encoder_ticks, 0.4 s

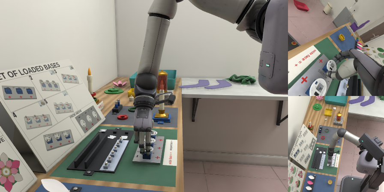R joints 120 8 3 108 -115 33 22, 397 -77 40, -1 0 -100, -2 100 0, 33, tips 12 15 105, 20 62 106, 5 61 106, -8 34 54. Torso joints 811. Base. Camera 304 532 353, 16 -96 -25, -99 -16 -1
3408,2144,2085,3282,734,2427,2300,33,12,15,105,20,62,106,5,61,106,-8,34,54,811,0,0,2048

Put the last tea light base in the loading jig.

3403,2145,2086,3280,736,2425,2296,39,12,12,105,20,65,106,5,64,106,-8,34,54,811,0,0,2048
